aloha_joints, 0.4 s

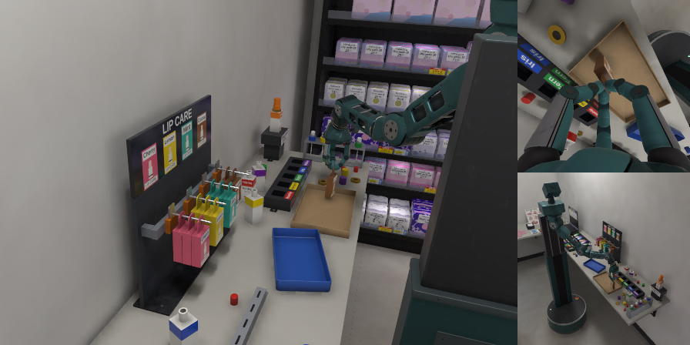R joints -40 40 55 -15 -57 -157, 538 351 133, 0 0 -100, -94 -35 0, 0, tips 0 -7 152, 9 5 152, -6 4 152. Torso joints 832. Base. Camera -860 232 708, 88 25 -41, 29 -96 5
[-0.695, 0.696, 0.958, -0.253, -0.999, -2.742, 0.00, 0.000, -0.007, 0.152, 0.009, 0.005, 0.152, -0.006, 0.004, 0.152, 0.832, 0.000, 0.000, 0.000]

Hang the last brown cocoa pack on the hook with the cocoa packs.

[-0.695, 0.712, 1.158, -0.227, -1.210, -2.799, 0.00, 0.000, 0.000, 0.148, -0.002, -0.001, 0.146, 0.003, -0.002, 0.146, 0.832, 0.000, 0.000, 0.000]
